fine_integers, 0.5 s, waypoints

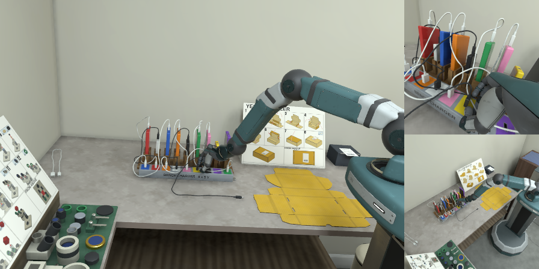R 507 -555 40, 50 -1 -87, 8 -100 6, 16, tips 17 25 106, 17 69 107, 6 43 77. Base. Camera 659 735 707, -11 -92 -37, -99 8 10
50734,-55450,3974,29968,1381,8012,1570,1695,2547,10628,1715,6889,10653,585,4346,7653,0,0,0

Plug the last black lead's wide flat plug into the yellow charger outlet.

49681,-50765,6928,30079,1737,8030,1508,1695,2647,10628,1661,6806,10768,551,4428,7803,2,0,-1
